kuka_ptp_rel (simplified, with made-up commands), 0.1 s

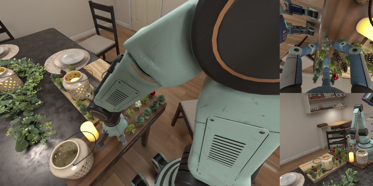R joints -19 -3 139 -14 35 40, 264 73 126, 2 -8 -100, 98 -17 3, 46, tips 0 -32 147, 27 15 146, -27 16 146. Torso joints 191. Base. Head -42 50. Camera 35 158 676, 48 -43 -76, -67 -74 0

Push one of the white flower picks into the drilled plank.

PTP_REL {A1 0.13, A2 0.98, A3 0.20, A4 -0.37, A5 -1.15, A6 0.33}
GRIP(46.8)
